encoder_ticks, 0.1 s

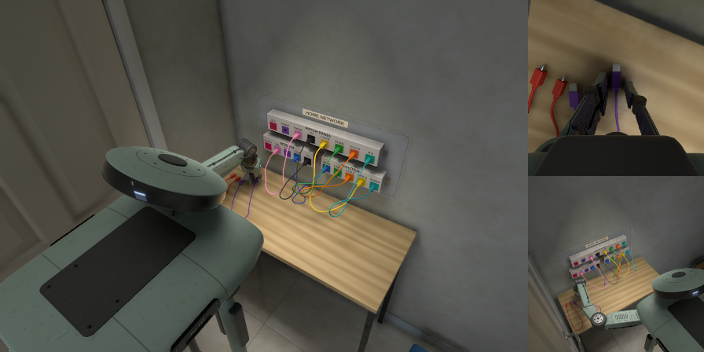R joints -73 90 91 82 -82 -74 -30, 794 333 25, 28 10 -96, 33 -94 0, 27. Torso joints 588. Base. Camera -167 -499 1123, 59 48 -65, 59 -81 -6
1218,3073,3084,2986,1117,1207,1707,27,588,0,0,2048

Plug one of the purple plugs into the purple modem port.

1218,3073,3084,2985,1117,1207,1707,0,588,0,0,2048
